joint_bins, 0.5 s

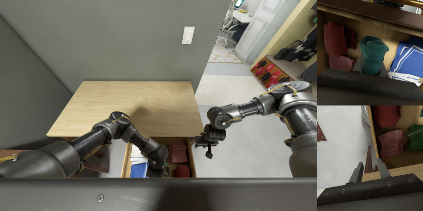R joints 79 37 -124 127 -61 -31 -6, 328 -258 831, 0 0 -100, 0 100 0, 40. L joints 53 -7 -123 105 -63 -50 19, 201 -24 729, 7 -16 -98, 0 99 -16, 30. Torso joints 815. Base. Head 0 52. Camera 125 0 1504, 61 0 -79, 0 -100 0

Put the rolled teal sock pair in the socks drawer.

128 128 128 128 128 128 128 93 120 138 116 113 180 125 81 69 128 128 128 128 128 128
